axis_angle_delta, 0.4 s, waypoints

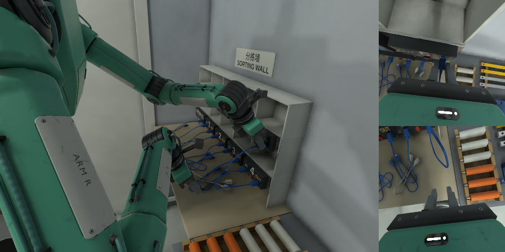R 420 -160 155, 52 -3 -86, -8 -100 -1, 26. L 648 -162 270, 57 -4 -82, -8 -100 0, 17. Base. Camera 215 -633 605, 33 85 -42, 93 -36 1

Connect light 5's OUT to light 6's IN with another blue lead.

right position: 0.0 0.0 0.0
left position: -0.2 0.1 0.1; rotation: 0.63 0.41 0.66 0.2; gripper: 2.6
base: 0.0 0.0 0.0
